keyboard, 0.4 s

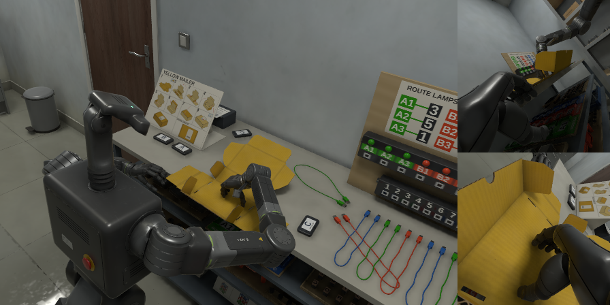R 81 938 1108, 9 98 16, -78 -3 63, 76, tips 13 1 124, 21 91 126, 4 93 125, -13 94 122, -27 94 108. L -240 998 1247, 77 57 -30, -53 82 20, 55, tips 15 -12 125, 21 -82 125, 4 -82 126, -13 -83 122, -27 -85 109. Base. Camera 1805, 4 54 84, 100 -7 0

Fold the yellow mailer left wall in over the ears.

L> d14 r43 s4 i1 e3 j3 middle 1 -1 0 B 0 0 0.1
